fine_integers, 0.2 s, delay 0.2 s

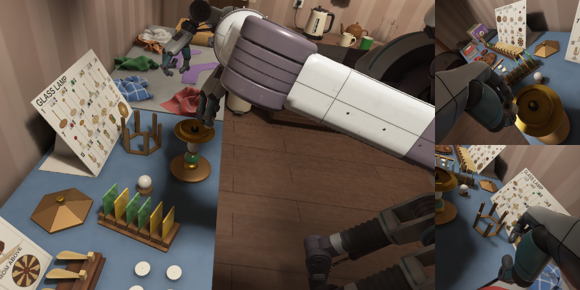R 775 -491 968, -4 3 -100, 71 70 0, 16, tips 24 33 134, 25 83 136, 9 54 93. L 616 -173 996, 0 -1 -100, -37 -93 1, 22, tips 22 -35 153, 33 -78 154, 8 -77 154. Base. Camera 618 587 1481, -4 -79 -61, -99 -5 14
77507,-49074,96762,-11972,-28512,-249,1554,2381,3268,13351,2543,8328,13586,867,5396,9269,61587,-17302,99595,30792,-5824,-2,2210,2184,-3510,15287,3329,-7813,15422,820,-7708,15431,0,0,0

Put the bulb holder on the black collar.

77488,-49111,96732,-11974,-28510,-259,1579,2391,3264,13350,2518,8314,13574,869,5401,9255,63391,-18027,99434,30879,-5850,-349,751,2195,-5419,14787,3249,-6991,15202,820,-6606,14930,-5,-17,-1
